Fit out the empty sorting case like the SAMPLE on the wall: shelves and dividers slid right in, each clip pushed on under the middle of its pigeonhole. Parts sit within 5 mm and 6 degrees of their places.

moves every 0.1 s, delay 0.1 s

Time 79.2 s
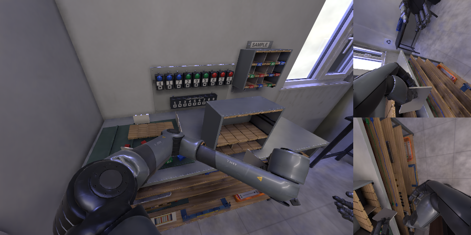C533 R638608294418507557515599508040t517519624i526575625m506575625r485575621e619556193 L597612325488586550402498480000t516461623i524446625m506446625r486457556e497582334 E545533

L503500524
L498500518499501499500
L498500509
L500500503
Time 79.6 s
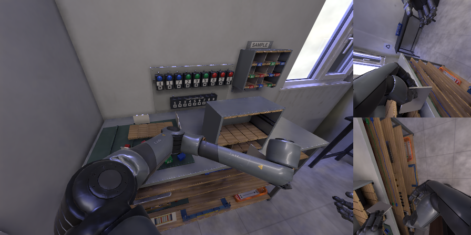C533 R638608294418508557515599508040t517519624i526575625m506575625r485575621e619556193 L602612334492586550401499486000t516461623i524446625m506446625r486457556e496580335 E545533

hold
hold
hold
L500499502500499499500
L501500504500498499500
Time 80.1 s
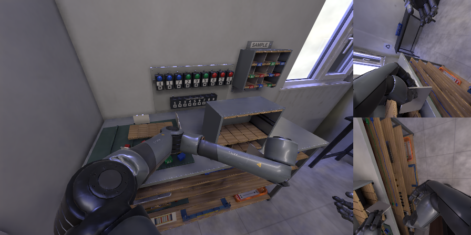C533 R638608294418507557515599508040t517519624i526575625m506575625r485575621e619556193 L601612335492587550401499486000t516461623i524446625m506446625r486457556e495580336 E545533

L501500505500497499500
L501500505500497499500
L500500505
L498499505
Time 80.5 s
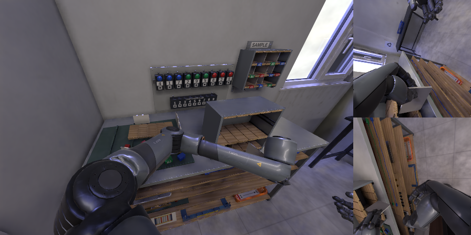C533 R638608294418507557515599508040t517519624i526575625m506575625r485575621e619556193 L602612337492587549402501482000t516461623i524446625m506446625r486457556e496580335 E545533

L498499505
L499499505
L499498504
L499497502
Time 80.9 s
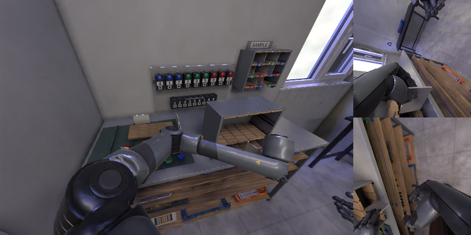C533 R638608294418507557515599508040t517519624i526575625m506575625r485575621e619556193 L601612339492587549402501482000t516461623i524446625m506446625r486457556e495580336 E545533

L499498501
L499500502501500500500
L499502503502500501500
L499504504503500501500
